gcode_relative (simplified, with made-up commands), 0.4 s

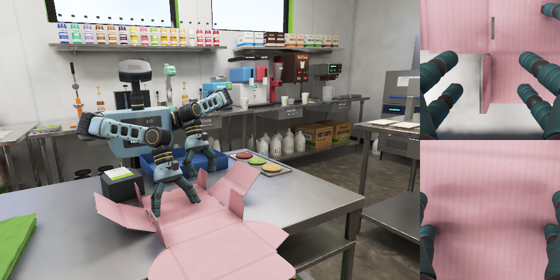R 679 -22 23, 45 5 -89, 12 -99 0, 112, tips 19 -66 131, 19 66 131, -19 66 131, -19 -67 131. L 570 118 72, 37 1 -93, 4 -100 0, 56, tips 19 34 131, 19 -37 131, -19 -36 131, -19 37 131. Base. Camera 1343 -209 390, -88 41 -24, 43 90 -5

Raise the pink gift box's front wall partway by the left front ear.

T2 G91 G1 X-0.1 Y0.0 Z-1.5 A0.0 B0.0 C0.0 S45.8
T2 M100 (thumb) 0.0 -3.6 -0.5
T2 M100 (index) 0.0 7.2 -0.5
T2 M100 (middle) 0.0 5.8 -0.5
T2 M100 (ring) 0.0 -6.4 -0.5
